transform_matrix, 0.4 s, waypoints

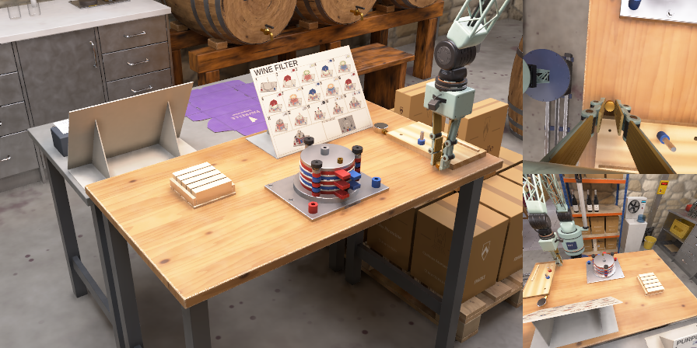R 623 -33 18, 0 0 -100, 100 -5 0, 23. Camera -432 1355 899, 72 -49 -48, -57 -82 -2
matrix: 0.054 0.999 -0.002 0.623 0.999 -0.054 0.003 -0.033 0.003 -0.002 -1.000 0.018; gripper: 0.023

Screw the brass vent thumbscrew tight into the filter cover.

matrix: -0.129 0.992 0.003 0.626 0.992 0.129 -0.003 -0.018 -0.003 0.002 -1.000 0.045; gripper: 0.015
